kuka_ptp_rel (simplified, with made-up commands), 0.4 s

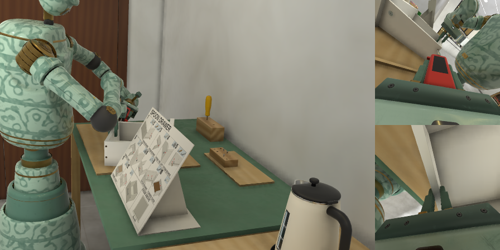R joints 58 20 -76 122 110 -140 -117, 320 -52 96, 3 -4 -100, 99 -13 4, 14. L joints 55 64 -92 84 -34 86 -130, 358 232 100, -14 -99 -8, -89 9 45, 42. Torso joints 342. Base. Camera 388 -1740 644, 14 95 -28, 99 -12 7

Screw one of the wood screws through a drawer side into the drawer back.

R: GRIP(0.7)
L: PTP_REL {A1 -0.05, A2 -0.08, A3 0.04, A4 0.21, A5 0.10, A6 -0.36, A7 0.18}
L: GRIP(31.5)
